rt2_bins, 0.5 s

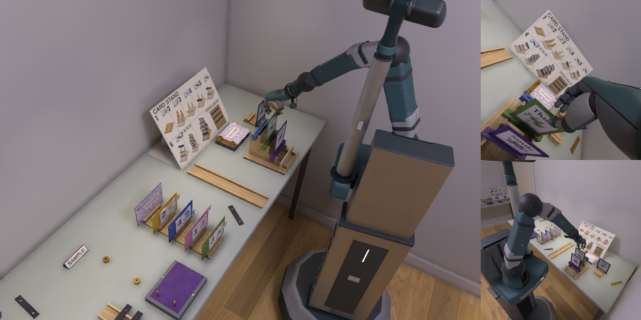R 229 506 243, 12 1 -99, 20 98 4, 20, tips 15 29 125, 21 64 126, 4 64 125. Base. Camera -1155 282 1279, 70 18 -69, 30 -95 7

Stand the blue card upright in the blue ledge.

0 128 128 139 128 128 128 192 128 128 128 128 128 128 128 128 128 128 128 128
